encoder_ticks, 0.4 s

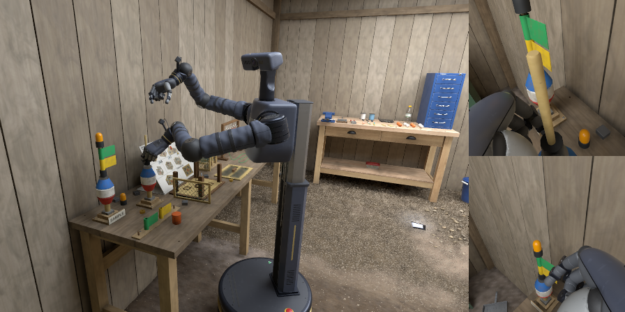R joints 98 40 -59 106 -101 78 -94, 539 -56 1295, 5 64 -76, 100 -8 0, 33, tips 15 14 124, 15 79 125, 7 44 74, -10 40 66, -21 39 60. L joints 74 0 -82 82 25 -97 129, 616 -91 999, 37 -31 -88, -70 -71 -4, 10, tips 17 -30 124, 16 -65 125, 7 -45 63, -10 -43 56, -22 -42 51. Torso joints 719. Base. Camera 376 1264 1428, -14 -95 -29, -99 14 2
3160,2505,1378,3255,897,2938,978,33,15,14,124,15,79,125,7,44,74,-10,40,66,-21,39,60,2895,2049,1120,2980,2338,947,3512,10,17,-30,124,16,-65,125,7,-45,63,-10,-43,56,-22,-42,51,719,0,0,2048

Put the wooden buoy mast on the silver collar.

3159,2504,1377,3254,897,2937,978,33,14,14,124,15,79,125,7,44,74,-10,40,66,-21,39,60,2892,2092,1116,3018,2349,1020,3458,0,21,-62,110,21,-31,110,7,-45,63,-11,-43,56,-22,-42,51,719,0,0,2048
